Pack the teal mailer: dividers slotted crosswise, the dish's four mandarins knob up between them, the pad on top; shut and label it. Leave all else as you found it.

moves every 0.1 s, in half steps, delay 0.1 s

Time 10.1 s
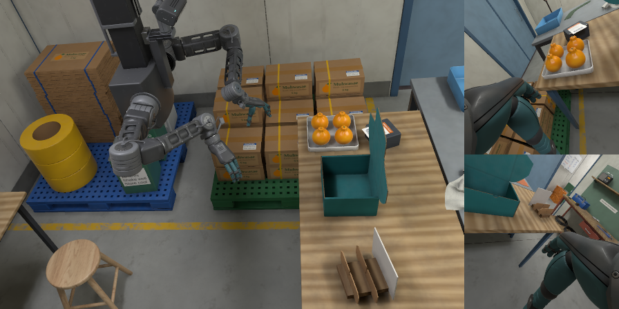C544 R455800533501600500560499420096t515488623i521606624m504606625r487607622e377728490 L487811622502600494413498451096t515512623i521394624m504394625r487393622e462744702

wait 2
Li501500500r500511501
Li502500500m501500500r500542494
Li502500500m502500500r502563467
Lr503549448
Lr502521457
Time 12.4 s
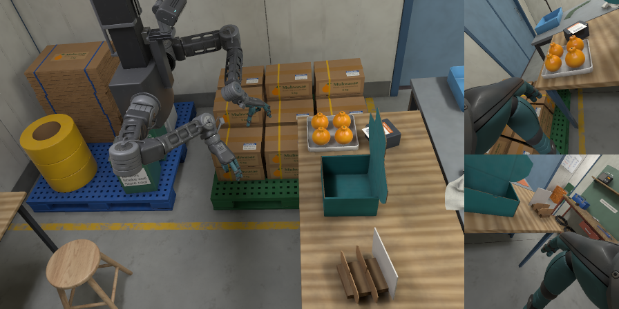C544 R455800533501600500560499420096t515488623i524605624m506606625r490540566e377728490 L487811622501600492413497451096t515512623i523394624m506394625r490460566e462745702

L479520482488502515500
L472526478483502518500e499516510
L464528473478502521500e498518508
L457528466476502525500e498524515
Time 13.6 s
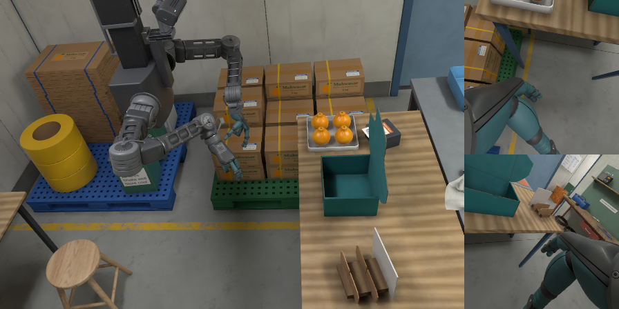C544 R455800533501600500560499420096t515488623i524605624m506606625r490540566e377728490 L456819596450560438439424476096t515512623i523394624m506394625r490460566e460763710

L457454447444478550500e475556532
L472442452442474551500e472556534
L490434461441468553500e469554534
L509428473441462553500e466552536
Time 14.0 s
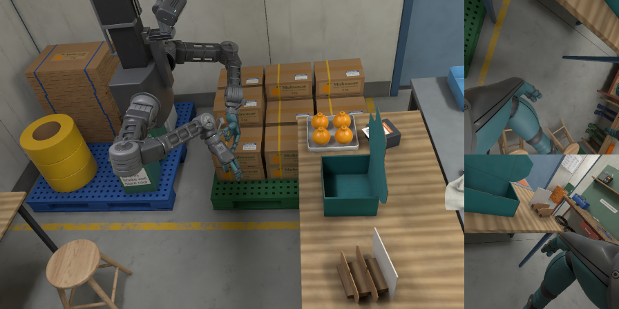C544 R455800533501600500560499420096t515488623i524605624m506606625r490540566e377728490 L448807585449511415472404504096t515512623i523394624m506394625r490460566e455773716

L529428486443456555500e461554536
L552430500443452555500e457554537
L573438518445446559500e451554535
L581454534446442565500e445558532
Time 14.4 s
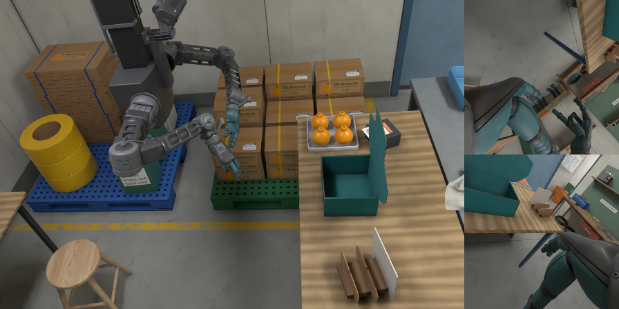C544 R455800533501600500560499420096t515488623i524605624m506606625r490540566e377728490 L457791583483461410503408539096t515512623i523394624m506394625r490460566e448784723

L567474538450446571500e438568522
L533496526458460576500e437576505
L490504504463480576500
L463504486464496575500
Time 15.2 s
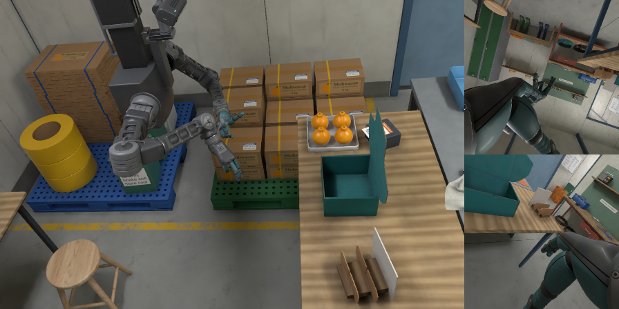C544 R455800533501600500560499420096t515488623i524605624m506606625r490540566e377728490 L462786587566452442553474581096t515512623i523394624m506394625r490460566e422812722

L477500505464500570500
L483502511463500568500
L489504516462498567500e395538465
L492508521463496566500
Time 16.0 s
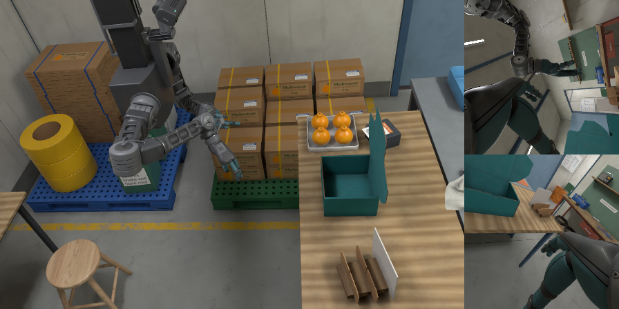C544 R455800533501600500560499420096t515488623i524605624m506606625r490540566e377728490 L458792594590505456531563571096t515512623i523394624m506394625r490460566e381828709

L504528540468490554500
L503532543468488551500e413484474
L501534542471488547500
L499536543471486544500
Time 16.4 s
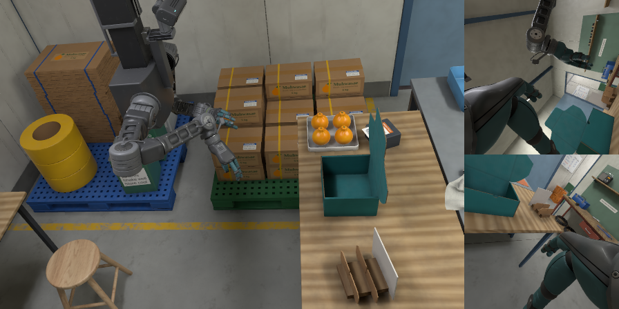C544 R455800533501600500560499420096t515488623i524605624m506606625r490540566e377728490 L459799603586529459498583556096t515512623i523394624m506394625r490460566e362826703

L498536542473486540500
L495538541475486539500
L495538541477486535500
L495534541480486532500
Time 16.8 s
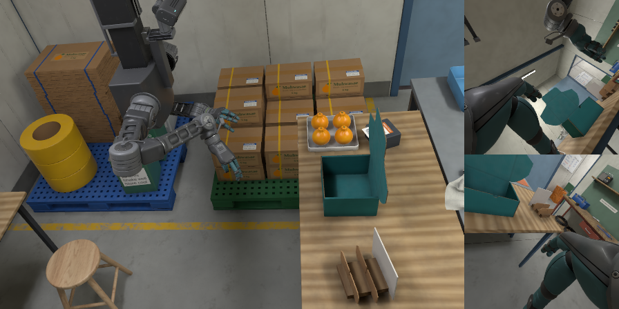C544 R455800533501600500560499420096t515488623i524605624m506606625r490540566e377728490 L458807612579546460468587538096t515512623i523394624m506394625r490460566e346821698

L492534536482488528500
L493532533483488525500
L491528531485488521500
L491524527488490519500
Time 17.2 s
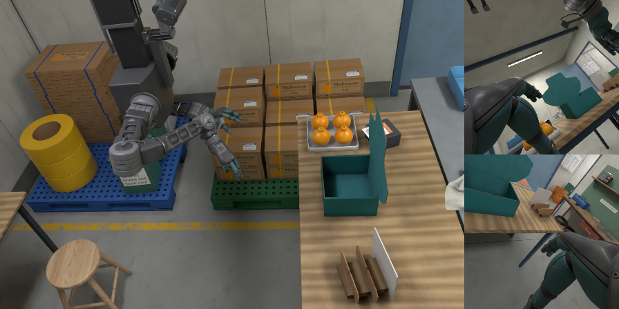C544 R455800533501600500560499420096t515488623i524605624m506606625r490540566e377728490 L456814619572556460449583523096t515512623i523394624m506394625r490460566e335815695

L492520524491492515500e476482496
L494516520491492513500e482486497
L495514515495494510500e485488495
L496510509495496508500e490490495
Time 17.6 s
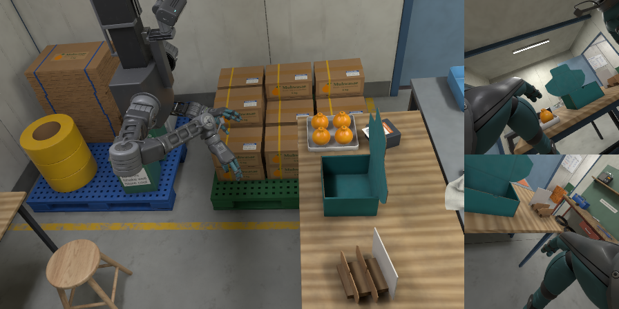C544 R455800534501600500560499420096t515488623i524605624m506606625r490540566e377728490 L455819624568561460439578515096t515512623i523394624m506394625r490460566e330810693

L499506506
L499502503
hold
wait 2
R502500499501498502500
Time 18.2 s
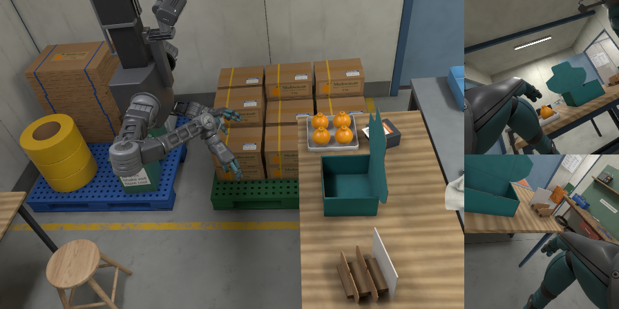C544 R455800533501600500560499420096t515488623i524605624m506606625r490540566e377728490 L454820625567562460437577513096t515512623i523394624m506394625r490460566e328809692

R505502497499494503500
R508504495500490504500
R512506493500484507500
R515508490501480509500e492522495
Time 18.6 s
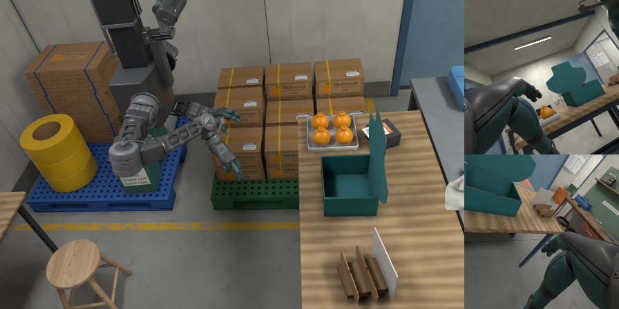C544 R455800533499600500563501422096t515488623i524605624m506606625r490540566e376728490 L454820625567562460437577513096t515512623i523394624m506394625r490460566e328809692

R518510487501476509500
R523510483501472509500
R526510481501468509500
R527512478498464508500e490534495
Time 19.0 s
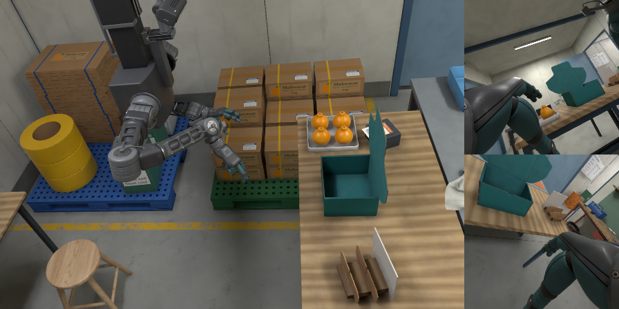C544 R459802530493600500575506434096t515488623i524605624m506606625r490540566e374733489 L454820625567562460437577513096t515512623i523394624m506394625r490460566e328809692

R530514476497460507500e486544492
R531516474497456507500
R534518471496454505500
R535518469494452502500e492546498
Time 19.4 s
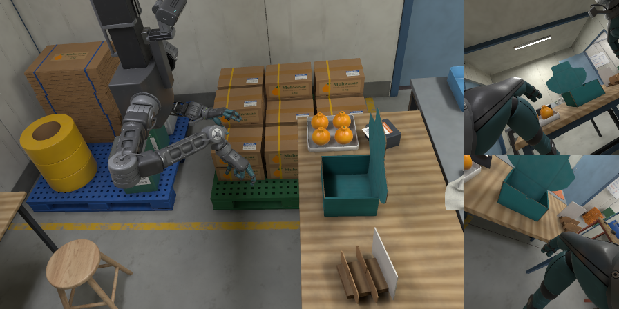C544 R464805525488599497590510457096t515488623i524605624m506606625r490540566e372740488 L454820625567562460437577513096t515512623i523394624m506394625r490460566e328809692

R536520468492452498500e492552498 Le498498497
R539520468491450496500e493552500
R538522467487450494500
R538520467486452492500
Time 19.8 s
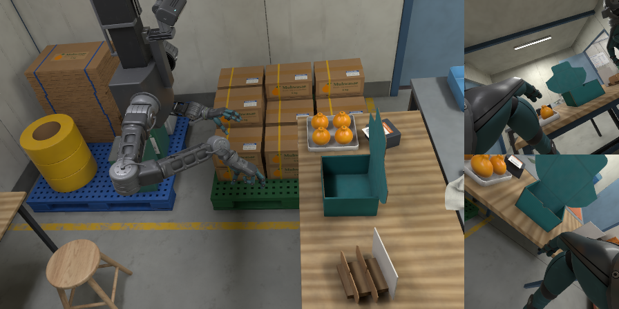C544 R472809518490599488599508489096t515488623i524605624m506606625r490540566e370749488 L454820625567562460437577513096t515512623i523394624m506394625r490460566e328809692

R538522467483456492500
R538524471484458489500
R536522475481460488500
R533520474481462488500
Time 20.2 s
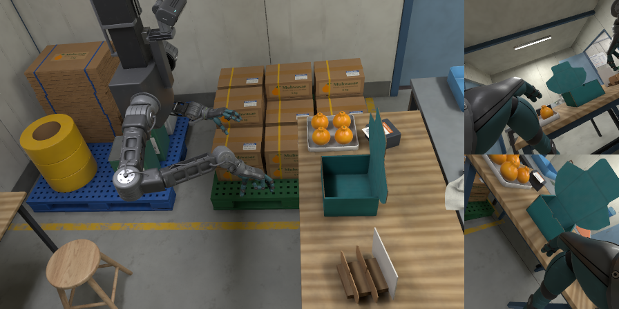C544 R480813511502597476598503521096t515488623i524605624m506606625r490540566e370758488 L454820625567562460437577513096t515512623i523394624m506394625r490460566e328809692

R533518477484466489500e504540507
R529518479485472491500
R525516484485476491500
R520512487486480492500
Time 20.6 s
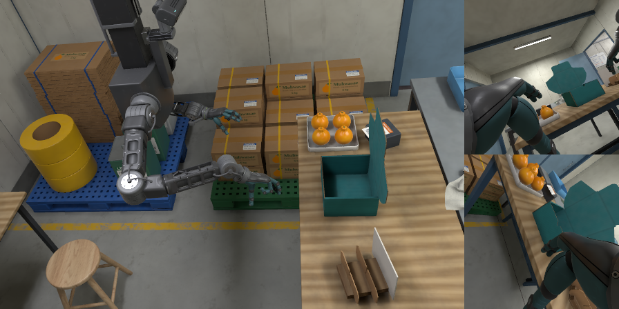C544 R487817506516593466590500543096t515488623i524605624m506606625r490540566e371765490 L454820625567562460437577513096t515512623i523394624m506394625r490460566e328809692

R515510490489484493500
R512508493492490495500
R507504496495494496500
hold
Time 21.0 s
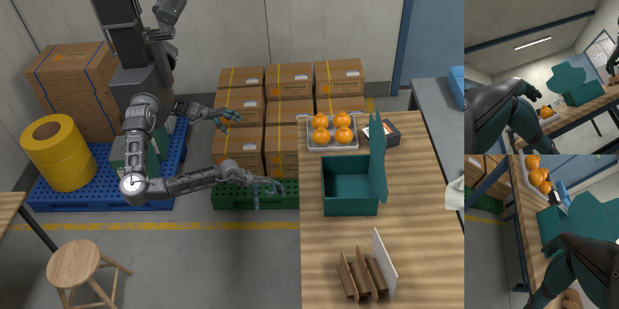C544 R491819504524589461584500554096t515488623i524605624m506606625r490540566e372768490 L454820625567562460437577513096t515512623i523394624m506394625r490460566e328809692

hold
hold
R502498499 L500498500
R502490499e499498503 L500492500e500490500
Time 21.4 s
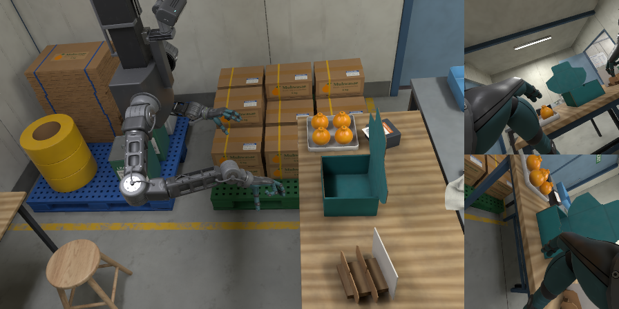C544 R491819504526588461584500555096t515488623i524605624m506606625r490540566e372768490 L454820625567562460437577513096t515512623i523394624m506394625r490460566e328809692

R500478500e499484503 L500480500e500478500
R500466500e498466501 L500466500e500464500
R500458500e500456500 L500456500e501458502
R500446500e499450498 L500444500e502456503
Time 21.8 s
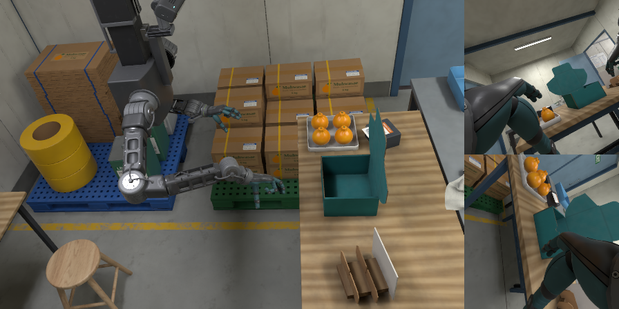C544 R491814503526588461584500555096t515488623i524605624m506606625r490540566e372765490 L454814625567562460437577513096t515512623i523394624m506394625r490460566e328805692

R500446500e499450498 L500446500e502456503
R500450500e500452500 L500448500e501456502
R500454500e500454500 L500454500e500456500
R500458500e500458500 L500458500e499456498
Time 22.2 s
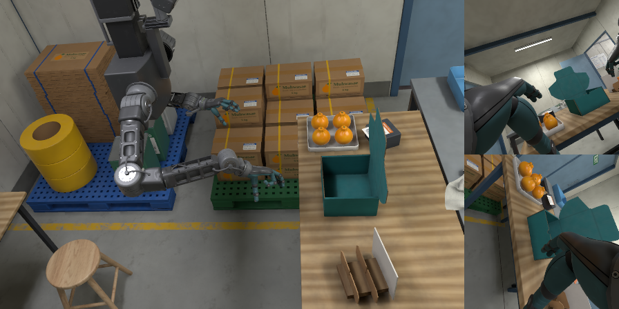C544 R491803503526588461584500554096t515488623i524605624m506606625r490540566e372754490 L454803625567562460437577513096t515512623i523394624m506394625r490460566e329796693

R500458500e500458500 L500460500e500456500
R500458500e500456500 L500458500e500456500
R500456500e500456500 L500456500e500456500
R500456500e500456500 L500456500e499456498
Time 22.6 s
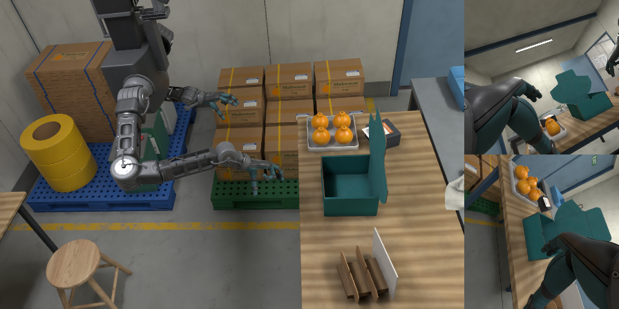C544 R491794503526588461584500554096t515488623i524605624m506606625r490540566e372745490 L454795625567562460437577513096t515512623i523394624m506394625r490460566e329787693

R500458500e500458500 L500458500e499456498
R500458500e500456500 L500458500e500456500
R500458500e500458500 L500458500e500456500
R500456500e500456500 L500456500e500456500
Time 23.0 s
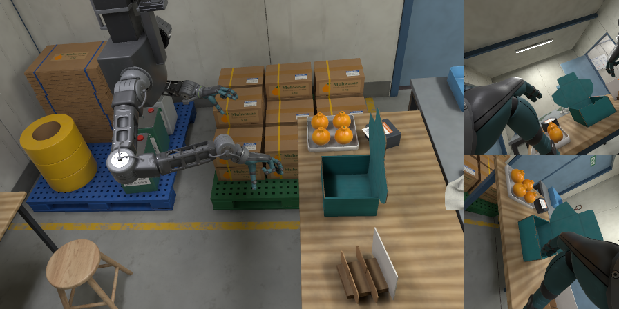C544 R491785503526588461584500555096t515488623i524605624m506606625r490540566e372737490 L454786625567562460437577513096t515512623i523394624m506394625r490460566e328778693

R500458500e500458500 L500458500e500456500
R500464500e500460500 L500464500e498454497
R500476500e499470503 L500476500e497460495
R498490501 Le498478497
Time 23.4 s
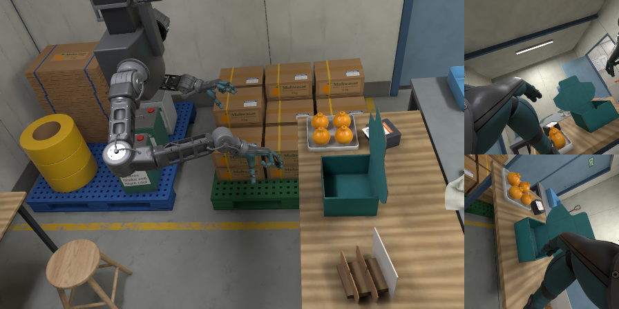C544 R491777503526588461584500555096t515488623i524605624m506606625r490540566e372728490 L454778625567562460437577513096t515512623i523394624m506394625r490460566e328769693

hold
hold
hold
hold
L500498500
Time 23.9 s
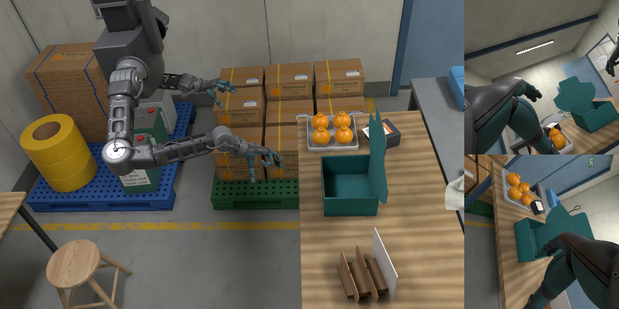C544 R491777504526588461584500554096t515488623i524605624m506606625r490540566e372726490 L454777625567562460437577513096t515512623i523394624m506394625r490460566e328766692

B504500498
B512500493
B522500487
B531500481
B540500476
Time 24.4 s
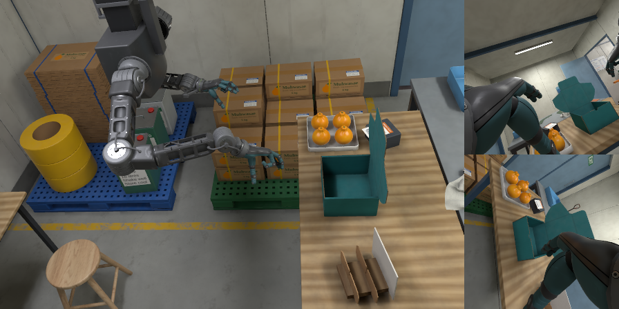C544 R493777501525588460585500553096t515488623i524605624m506606625r490540566e374726490 L458777623567562458437577514096t515512623i523394624m506394625r490460566e333766692

R502498499 B548501471
B555503467
B561504464
B566505461
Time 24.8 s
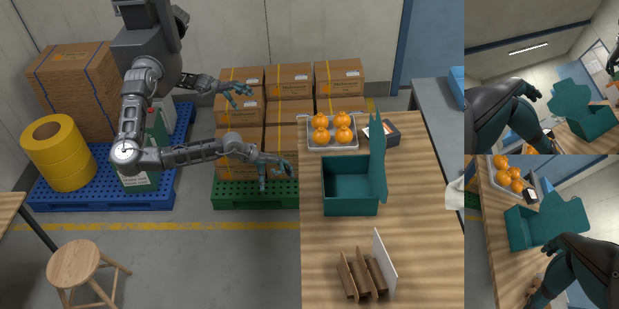C544 R501777490522588458589500546096t515488623i524605624m506606625r490540566e381726488 L476777614563562453439577519096t515512623i523394624m506394625r490460566e357766693

B570508459
B572511457
B573513456
B572515456
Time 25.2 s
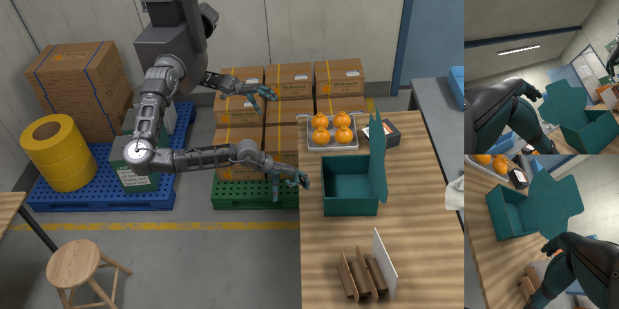C544 R512777475517588456593500536096t515488623i524605624m506606625r490540566e393726487 L502777601557562446441577526096t515512623i523394624m506394625r490460566e393766694

B569516458
B565518460
B560519462
B555518465
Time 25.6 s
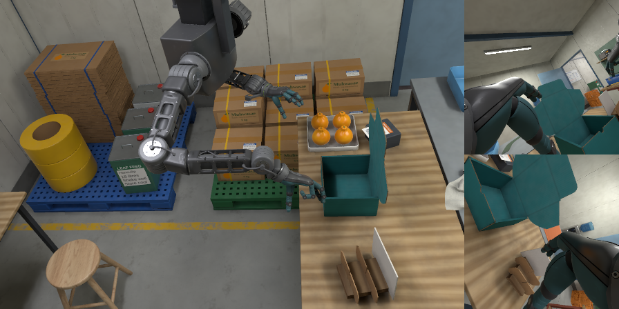C544 R523776461512588454597500524096t515488623i524605624m506606625r490540566e405726488 L527777588550562440445577533096t515512623i523394624m506394625r490460566e430767693

B548517470
B540516475
B532514479
B524510484
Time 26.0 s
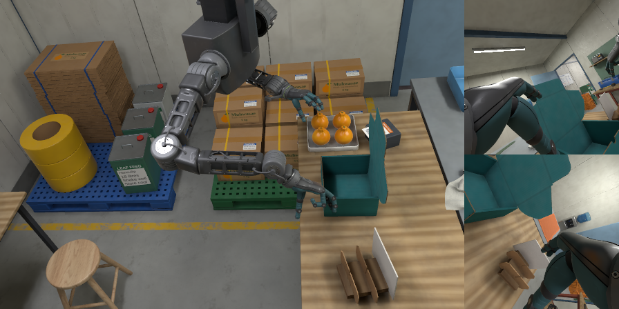C544 R530776453507588454599500515096t515488623i524605624m506606625r490540566e415726490 L545777579545562436448577538096t515512623i523394624m506394625r490460566e458767692

B515507490
hold
hold
hold
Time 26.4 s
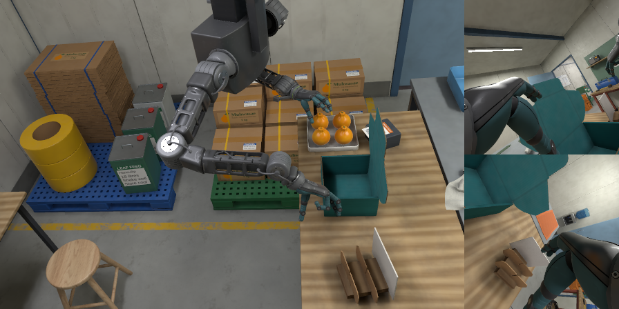C544 R532776450506588453599500512096t515488623i524605624m506606625r490540566e419726491 L552777576543562434449577539096t515512623i523394624m506394625r490460566e468767692

hold
hold
hold
hold
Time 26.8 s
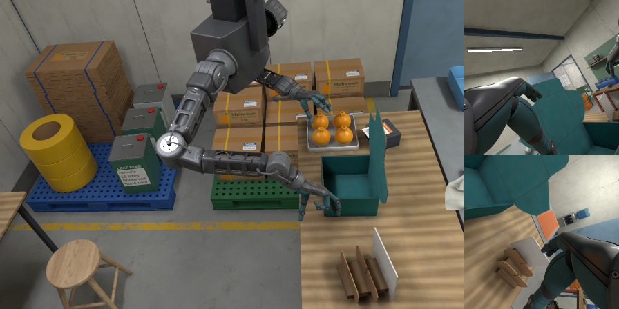C544 R531776451506588453599500512096t515488623i524605624m506606625r490540566e418726491 L551777576543562434449577539096t515512623i523394624m506394625r490460566e467767692

R519538493t500505501i500493501m500494500 L507502493494502513500t500495501i500507501m500506500
R539578490t500512501i500485501m500488500 L513504487488506526500t500488501i500515501m500512500
R554600492t500513501i500486501m500488500 L519506486485508533500t500487501i500514501m500512500
R553596490t500513500i500489500m500488500 L519506486485508536500t500487500i501511500m500512500
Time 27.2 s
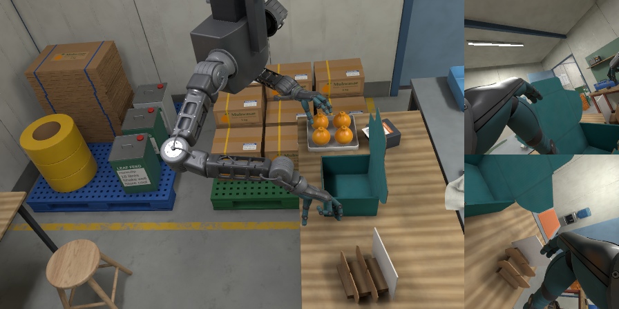C544 R535784449506588454599500512090t515494624i524597626m506600625r490540566e423734492 L552778574536563431443573537090t515506624i523403626m506400625r490460566e473770693

R549596488t500512500i500489500m500488500 L515508483485508536500t500488500i501511500m500512500
R549598488t500513500i500490500m500488500 L518508484485506536500t500487500i500510500m500512500
R550598490t500512500i500489500m500488500 L518508487485506533500t500488500i500511500m500512500
R546592490500502500500t500511500i500488500m500488500 L516506485484506534500t500489500i500512500m500512500
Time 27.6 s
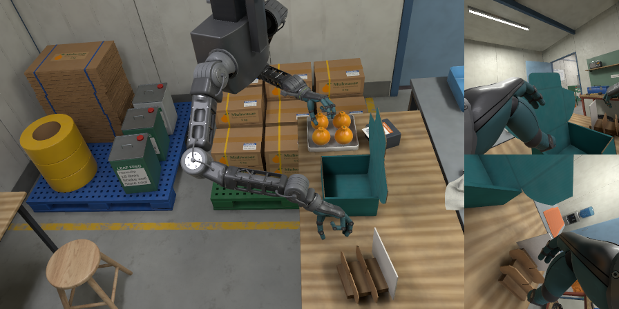C544 R545804447506588453599500512058t515510624i524582626m506584625r490540566e436749496 L555779571517562423428561533058t515490624i524418626m506416625r490460566e486776695

R529558494t500510500i500487500m500488500 L518508484484508534500t500490500i500513500m500512500
R511522498t500509500i500494500m500488500 L518508484485508536500t500491500i500506500m500512500
Rt500509500i500494500m500495500 L517508482486508535500t500491500i500506500m500505500
R497500499t500503500m500496500 L515510483486506535500t500497500m500504500
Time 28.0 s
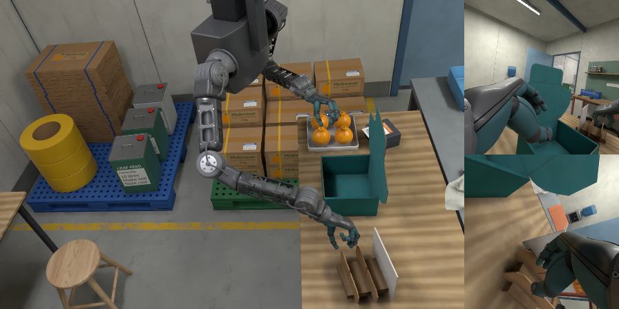C544 R552816446505588453599500512030t515523624i524568626m506569626r490540566e445756499 L558780567498555416417545531030t515477624i524432626m506432626r490460566e498780695

Rt500503500 L516510485485506533500t500497500
Rt500503499i500497499m500496499 L515510483484508534500t500497499i499503499m500504499r500500499
Rt500502500i500500499m500499500 L515510483484508534500t500498500i500500499m501501500
Ri500501500 L517510482485508533500
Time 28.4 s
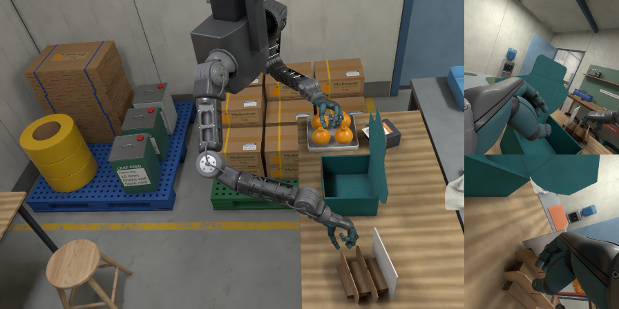C544 R552816446505588453599500512021t515528624i524564626m506564625r490540566e445756499 L561782564482543412409527532021t515472624i524436626m506436625r490460566e509782695

L515510483485506533500i500499500m500499500
L515510483486506535500
L515510483485506536500
L515510483484508534500
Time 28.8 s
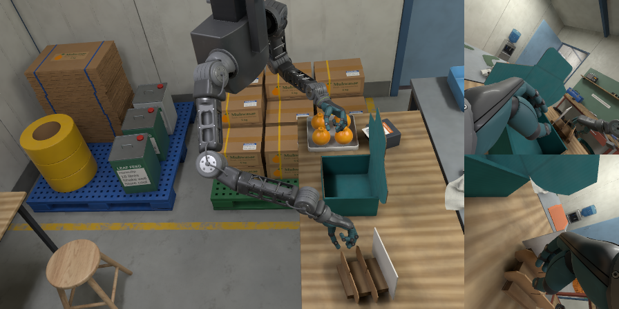C544 R552816446505588453599500512020t515529624i524565626m506564625r490540566e445756499 L563783560469528409407508535020t515471625i524436625m506436625r490460566e519782694

L515512483484508534500
L515512483485508533500
L514510481486506535500
L514510481486506535500
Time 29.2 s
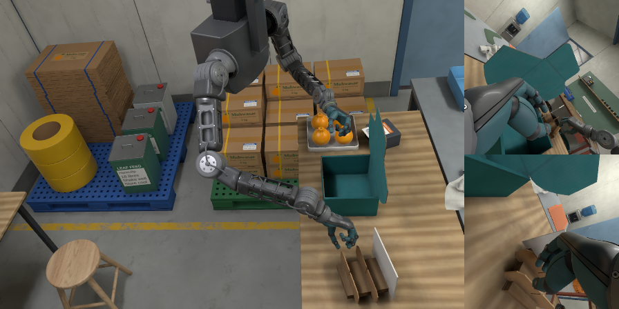C544 R552816446505588453599500512020t515529624i524565626m506564625r490540566e445756499 L566785556459508409409489540020t515471625i523436625m506436625r490460566e532780695

L512510481484508534500
L514510481484508534500
L517512482486506535500
L514512484487506532500
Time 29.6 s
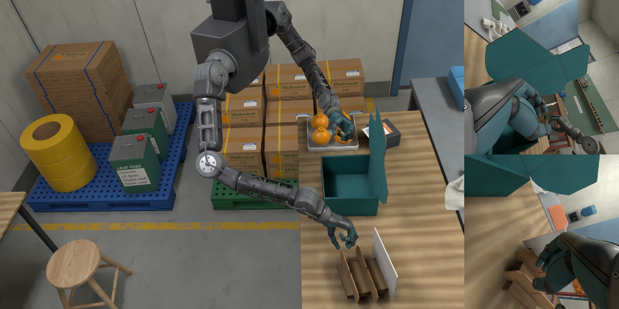C544 R552816446505588453599500512020t515529625i524565626m506564625r490540566e445756499 L568786552455488412416472547020t515471625i523436625m506436625r490460566e551774693

L508510490492504521500
hold
hold
hold
